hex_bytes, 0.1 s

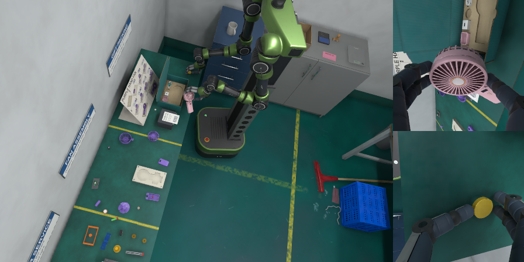R 240 1860 1440, -34 94 -1, -94 -34 -3, 30, tips 0 12 133, 12 59 147, -12 59 147. L 193 1643 1081, -72 67 17, 65 74 -16, 74, tips 0 47 145, 12 -44 147, -12 -45 147. Base. Camera 2666, 13 89 43, 99 -14 0

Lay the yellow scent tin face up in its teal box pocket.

800800800800800800C5A8008008008007D98078007DE80780080080080080080086E800800800800800800800800800800800800
